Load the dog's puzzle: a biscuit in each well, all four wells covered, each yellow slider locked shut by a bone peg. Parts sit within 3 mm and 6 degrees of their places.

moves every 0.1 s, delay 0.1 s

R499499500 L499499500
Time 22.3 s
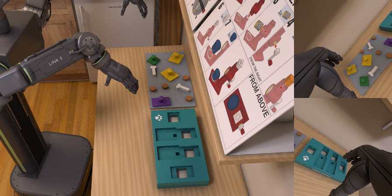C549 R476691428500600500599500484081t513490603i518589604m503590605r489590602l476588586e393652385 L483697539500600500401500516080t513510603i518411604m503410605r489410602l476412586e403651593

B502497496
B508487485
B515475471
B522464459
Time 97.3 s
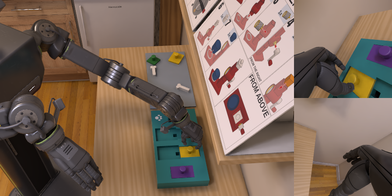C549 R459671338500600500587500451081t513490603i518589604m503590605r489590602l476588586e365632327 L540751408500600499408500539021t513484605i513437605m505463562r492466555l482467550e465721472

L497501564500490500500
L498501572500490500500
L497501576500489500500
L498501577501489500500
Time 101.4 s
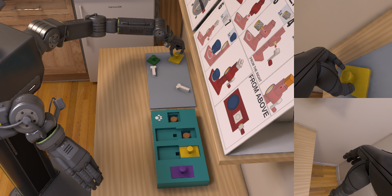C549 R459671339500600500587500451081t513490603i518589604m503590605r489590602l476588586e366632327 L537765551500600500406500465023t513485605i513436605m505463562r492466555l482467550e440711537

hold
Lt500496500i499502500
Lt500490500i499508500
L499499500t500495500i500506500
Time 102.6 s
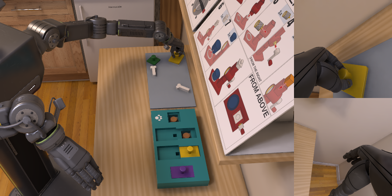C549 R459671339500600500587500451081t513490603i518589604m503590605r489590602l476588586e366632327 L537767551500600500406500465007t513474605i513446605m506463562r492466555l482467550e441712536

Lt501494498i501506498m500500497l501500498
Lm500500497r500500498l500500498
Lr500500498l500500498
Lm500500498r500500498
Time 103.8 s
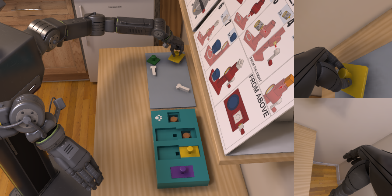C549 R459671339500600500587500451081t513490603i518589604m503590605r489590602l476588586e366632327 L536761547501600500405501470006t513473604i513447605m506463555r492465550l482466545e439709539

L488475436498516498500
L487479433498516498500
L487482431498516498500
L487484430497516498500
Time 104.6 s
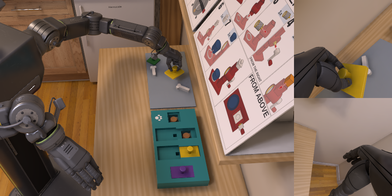C549 R459671339500600500587500451081t513490603i518589604m503590605r489590602l476588586e366632327 L529749505504600496400505504006t513473604i513447605m506463555r492465549l482466545e435709541

L487491429497516498500
L487492429497516498500
L488493429497516498500
L488494429497517499500
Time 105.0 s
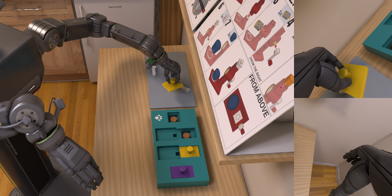C549 R459671339500600500587500451081t513490603i518589604m503590605r489590602l476588586e366632327 L526747483505600492402506521006t513473604i513447605m506463555r492465549l482466545e440710538

L488495428496517499500
L488497428496517499500
L488498428496517499500
L488500428497517499500
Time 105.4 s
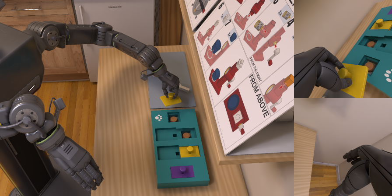C549 R459671339500600500587500451081t513490603i518589604m503590605r489590602l476588586e366632327 L523746461504599488408508537006t513473604i513447605m506463555r492465549l482466545e446715529

L488503429497516499500
L489508431497516499500
L489513436497515499500
L491517450497513499500
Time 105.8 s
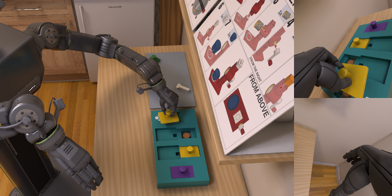C549 R459671338500600500587500451081t513490603i518589604m503590605r489590602l476588586e366632327 L519748439502599485416510553006t513473604i513447605m506463555r492465549l482466545e452723517

L493519465498510499500
L496514481
L497508491
hold
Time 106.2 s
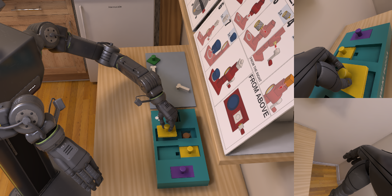C549 R459671338500600500587500451081t513490603i518589604m503590605r489590602l476588586e365632327 L518754427501599483422511561006t513473604i513447605m506463555r492465549l482466545e454727508

L499501499499501500500
L499500500
hold
hold
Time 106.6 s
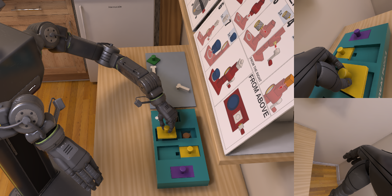C549 R459671338500600500587500451081t513490603i518589604m503590605r489590602l476588586e365632327 L518754427501598483422512562006t513473604i513447605m506463555r492465549l482466545e454727508

L499499501
L498501501499500498500
L498503502498500497500
L498505502
L498506502
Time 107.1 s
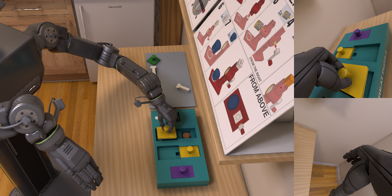C549 R459671338500600500587500451081t513490603i518589604m503590605r489590602l476588586e365632327 L518755427503598481422514562006t513473604i513447605m506463555r492465549l482466545e453728508

L498507502
L499507502
L499507501501500500500
L499507499505500500500
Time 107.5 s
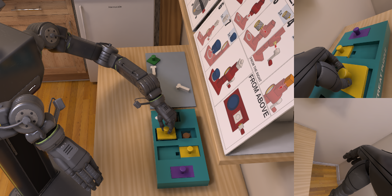C549 R459671338500600500587500451081t513490603i518589604m503590605r489590602l476588586e365632327 L517758428503598481422515561006t513473604i513447605m506463555r492465549l482466545e452729509

L499506497510500500500
L499505496514500501500
L499505495514500501500
Lt501495498
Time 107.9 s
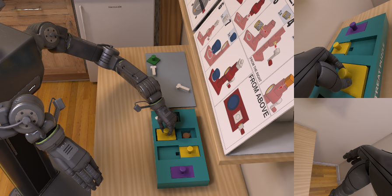C549 R459671338500600500587500451081t513490603i518589604m503590605r489590602l476588586e366632327 L517760427503600491422508563006t513473604i513447605m506463555r492465549l482466545e453729506

L499501498506500500500
hold
hold
hold
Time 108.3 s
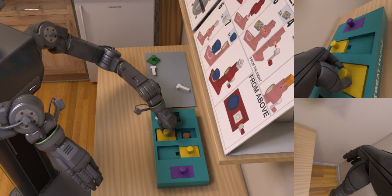C549 R459671338500600500587500451081t513490603i518589604m503590605r489590602l476588586e365632327 L517761427502600498422503563006t513474604i513447605m506463555r492465549l482466545e455728503

hold
hold
hold
L499500501
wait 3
L510500501
L522500502
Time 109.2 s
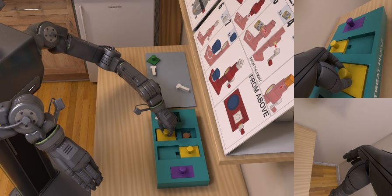C549 R459671338500600500587500451081t513490603i518589604m503590605r489590602l476588586e365632327 L517761427502600498422503563006t513474604i513447605m506463555r492465549l482466545e455728503

L533500503
L538500503
L539499503
L537499502
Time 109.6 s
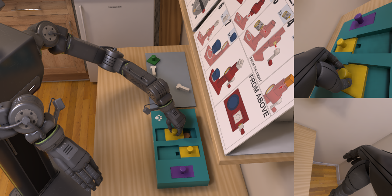C549 R459671338500600500587500451081t513490603i518589604m503590605r489590602l476588586e366632327 L528761428502600498423503563006t513474604i513447605m506463555r492465549l482466545e458726500

L530499503
L523499502
L514499502
Lt500496500i500504499
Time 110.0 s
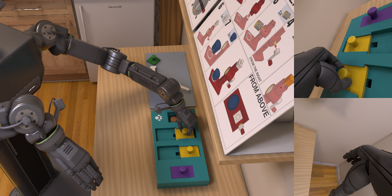C549 R459671338500600500587500451081t513490603i518589604m503590605r489590602l476588586e365632327 L538761428502600498423503563006t513474604i513447605m506463555r492465549l482466545e463723493

Lt500499500i500501500
Lt500501500i500499500
L499500500i500499500
Lt500502500i500498500
Lt500503500i500497500
